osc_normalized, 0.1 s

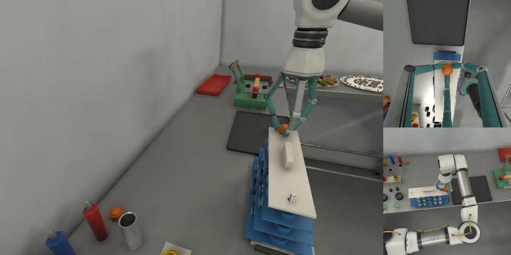R 429 -498 144, 0 0 -100, -93 37 0, 23, tips 0 -18 198, 15 10 199, -16 10 199. Base. Camera 474 -6 414, 35 -78 -52, -92 -40 -2

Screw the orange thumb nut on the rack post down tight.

[0.000, 0.000, 0.000, 0.002, -0.004, -0.324, 0.90, 0.000, 0.000, 0.000, 0.000, 0.000, 0.000, 0.000, 0.000, 0.000, 0.000, 0.000, 0.000]
